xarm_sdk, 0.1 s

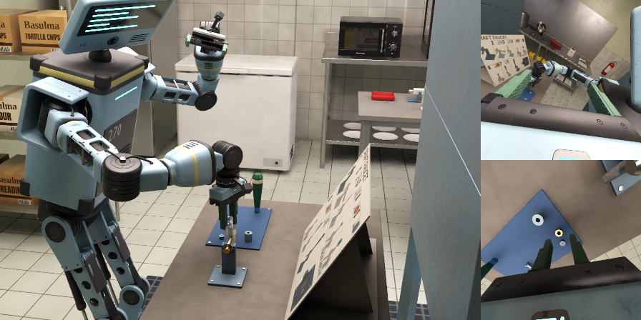R 507 -210 69, 3 0 -100, -39 -92 -1, 34. L 338 168 506, 21 -97 -12, -94 -23 25, 110. Base. Camera 875 -1691 823, -21 92 -35, 98 22 1
right.set_servo_cartesian([507.0, -209.8, 68.9, -179.3, -1.6, -22.7])
right.set_gripper_position(261)
left.set_servo_cartesian([337.6, 167.9, 505.7, 115.9, -73.6, -12.8])
left.set_gripper_position(850)
base.move(0.0, 0.0, 0.0)

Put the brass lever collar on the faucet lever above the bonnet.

right.set_servo_cartesian([505.1, -206.9, 54.3, -179.5, -0.5, -21.3])
left.set_servo_cartesian([337.1, 167.8, 506.0, 115.8, -73.6, -12.8])
